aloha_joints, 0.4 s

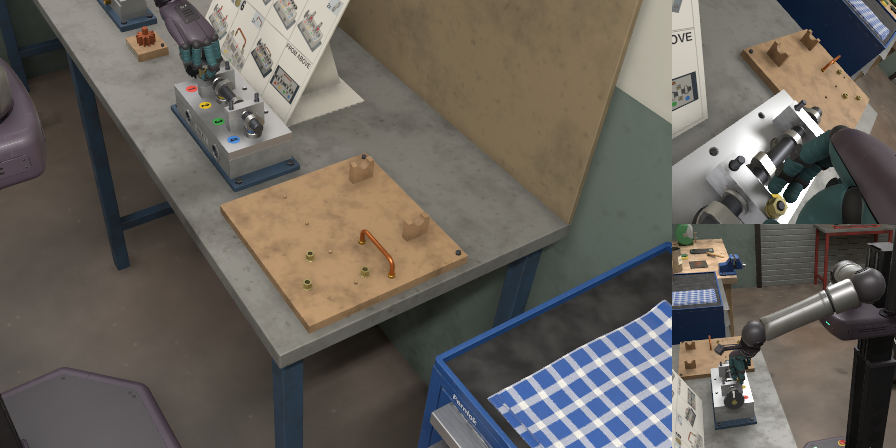R joints -76 78 -66 91 38 57 85, 503 179 117, 0 2 -100, 26 -97 -2, 20, tips 15 29 124, 23 64 126, 6 65 125, -10 40 66, -21 39 59. Torso joints 854. Base. Camera -13 -1066 971, 41 60 -69, 84 -53 3
[-1.329, 1.357, -1.160, 1.589, 0.659, 0.993, 1.478, 0.21, 0.015, 0.029, 0.124, 0.023, 0.064, 0.126, 0.006, 0.065, 0.125, -0.010, 0.040, 0.066, -0.021, 0.039, 0.059, 0.854, 0.000, 0.000, 0.000]

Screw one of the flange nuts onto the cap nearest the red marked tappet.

[-1.144, 0.944, -0.742, 1.958, 0.515, 0.058, 0.562, 0.21, 0.015, 0.029, 0.124, 0.023, 0.064, 0.126, 0.006, 0.065, 0.125, -0.010, 0.040, 0.066, -0.021, 0.039, 0.059, 0.853, 0.000, 0.000, -0.001]
